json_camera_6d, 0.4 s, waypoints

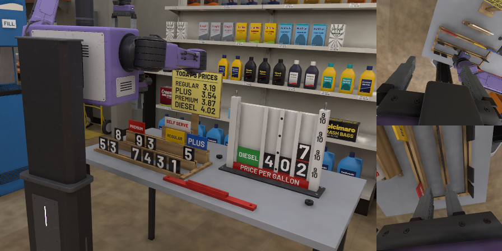R -241 -89 1582, -4 97 25, -58 19 -80, 26. L -312 -456 1625, -4 96 26, 91 15 -39, 94. Base. Camera 558, 4 -96 -26
{"right": {"position": [-0.241, -0.089, 1.582], "rotation": [0.817, 0.175, -0.550, -0.576, 0.187, -0.796], "gripper": 0.026}, "left": {"position": [-0.312, -0.456, 1.625], "rotation": [0.418, -0.220, 0.882, 0.908, 0.146, -0.394], "gripper": 0.094}, "base": [0.000, 0.000, 0.000]}

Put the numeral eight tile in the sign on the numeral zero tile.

{"right": {"position": [-0.341, -0.027, 1.643], "rotation": [0.817, 0.183, -0.548, -0.576, 0.194, -0.794], "gripper": 0.026}, "left": {"position": [-0.312, -0.456, 1.625], "rotation": [0.418, -0.220, 0.882, 0.908, 0.145, -0.394], "gripper": 0.094}, "base": [0.000, 0.000, 0.000]}
